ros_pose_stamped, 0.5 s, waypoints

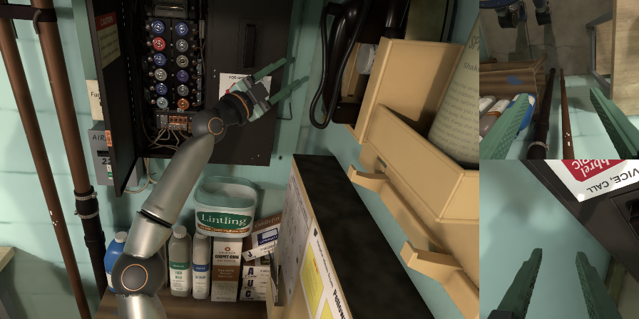R 552 -427 1651, 61 -71 34, 32 61 72, 44. L 382 232 1335, 0 0 -100, 0 100 0, 80. Camera -123 -291 1811, 87 -6 -49, -3 -100 7
right_pose: {position: {x: 0.5521, y: -0.4269, z: 1.6510}, orientation: {x: 0.439, y: 0.371, z: 0.006, w: 0.818}}
right_gripper: {position: 0.0440}
left_pose: {position: {x: 0.3818, y: 0.2322, z: 1.3353}, orientation: {x: 0.000, y: 1.000, z: 0.000, w: 0.001}}
left_gripper: {position: 0.0800}

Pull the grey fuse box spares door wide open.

right_pose: {position: {x: 0.5574, y: -0.4170, z: 1.6960}, orientation: {x: 0.185, y: 0.357, z: 0.031, w: 0.915}}
left_pose: {position: {x: 0.3818, y: 0.2320, z: 1.3354}, orientation: {x: 0.000, y: 1.000, z: 0.000, w: 0.001}}
